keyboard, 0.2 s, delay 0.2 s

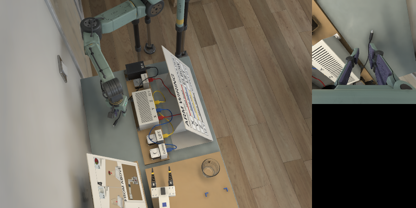R -204 1410 614, 0 100 0, -96 0 29, 27. Base. Camera 1504, -2 91 42, 100 2 0

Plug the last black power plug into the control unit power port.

> a13 f25 s5 e5
